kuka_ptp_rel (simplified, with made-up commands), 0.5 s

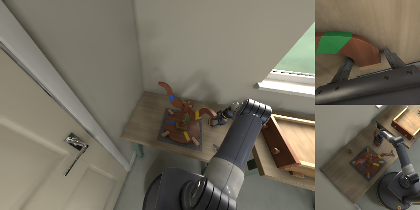R joints 22 74 50 19 64 60, 621 -161 17, 1 32 -95, -100 3 0, 83. Torso joints 461. Base. Camera 18 173 786, 65 18 -74, 26 -97 0

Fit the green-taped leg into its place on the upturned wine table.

PTP_REL {A1 -0.04, A2 0.26, A3 -0.15, A4 0.01, A5 -0.04, A6 0.02}
GRIP(43.0)
